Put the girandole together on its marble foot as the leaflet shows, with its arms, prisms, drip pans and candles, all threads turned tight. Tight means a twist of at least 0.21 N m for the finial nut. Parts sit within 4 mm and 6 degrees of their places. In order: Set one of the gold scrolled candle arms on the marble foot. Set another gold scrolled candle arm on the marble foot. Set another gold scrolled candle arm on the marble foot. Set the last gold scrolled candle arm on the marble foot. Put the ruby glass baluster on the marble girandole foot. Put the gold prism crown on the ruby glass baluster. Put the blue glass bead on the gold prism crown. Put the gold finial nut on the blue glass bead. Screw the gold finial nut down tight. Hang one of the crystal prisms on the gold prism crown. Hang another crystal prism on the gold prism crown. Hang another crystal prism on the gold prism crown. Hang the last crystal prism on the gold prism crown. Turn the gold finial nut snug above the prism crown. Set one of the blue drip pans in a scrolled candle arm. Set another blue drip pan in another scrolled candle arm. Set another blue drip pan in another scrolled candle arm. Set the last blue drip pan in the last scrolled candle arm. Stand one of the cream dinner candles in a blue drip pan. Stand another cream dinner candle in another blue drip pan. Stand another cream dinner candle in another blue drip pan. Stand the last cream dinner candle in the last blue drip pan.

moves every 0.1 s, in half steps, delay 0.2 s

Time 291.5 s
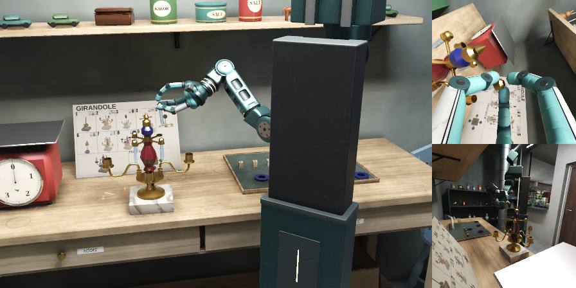C520 R453603636403523501488445583017t500482652i512507650m484509652e547617612

Rm502496499
R501500502m502496499
Rm502496499
R500500500501500502500m502496498
R503504501501500509500m502496498
R504508502501500516500m502496498
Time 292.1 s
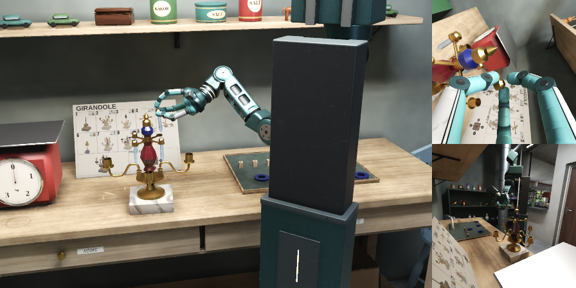C520 R452607635403523500487445583017t500482652i512507650m484509652e548618611

R504510502m502496499
R500510500500500507500m501496499
R500518500m501496499
R500526500500500500500m502496499
R500540500m502496499
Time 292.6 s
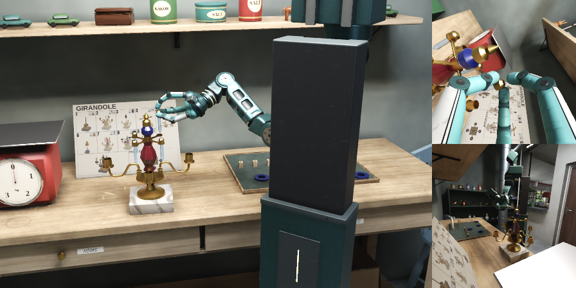C520 R453608636401515500492444582017t500482652i512507650m484509652e550620609

R502552499m502496499
R502556499m502496499
R502548499m502496498
R500536500m502496498
R500524500m502496498
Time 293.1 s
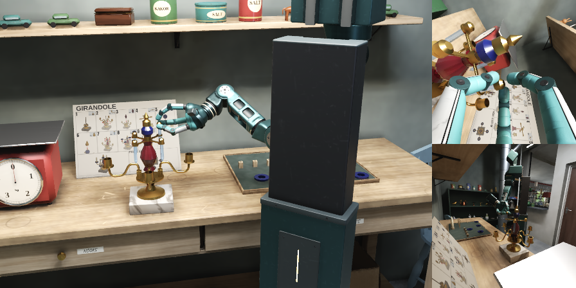C520 R453619635401515500491444582017t500482652i512507650m484509652e553623607

R500512500m502496499
Rm501496499
Rm502496499
Rm502496499
Rm501497499
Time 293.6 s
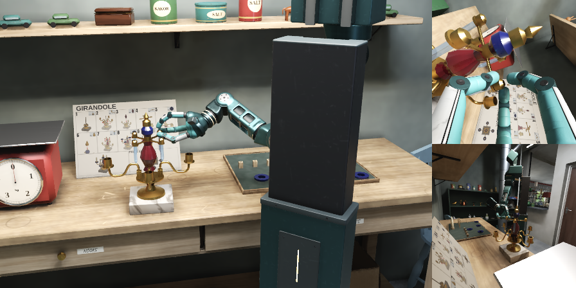C520 R453625635401515500492444582017t500482652i512507650m484509652e554624606

Rt500501500m500499500
Rt500499500m499500500
Rt500498500i501501500m499501500
Rt500498500i502501500m498501500
Rt500497500i503502500m498501500
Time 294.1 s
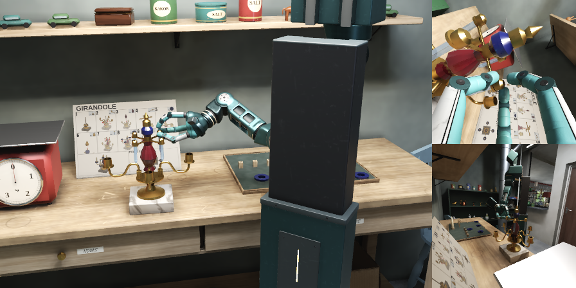C520 R453625635401515500491444582018t500482652i512507650m483510652e554624606

Ri504503501
Rt500498500i505503501m498501500
R503496501t500498500i504503501
R517482500i503502501
R531466496497500499500t500497500i504502501m498501500
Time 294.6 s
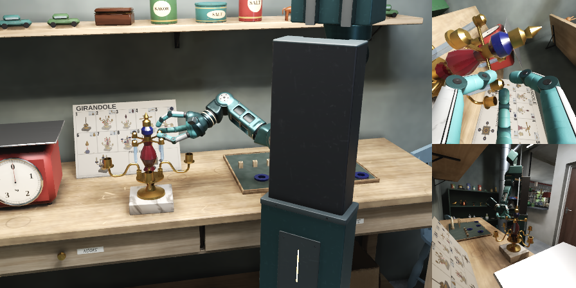C520 R453625635401515500492444582026t500478652i517510651m481511652e554624606

R533452480486496493500t500497500i504502501m497502500
R522444461473490485500
R502448443463484477500
R486460432458482470500
R476474432458484463500
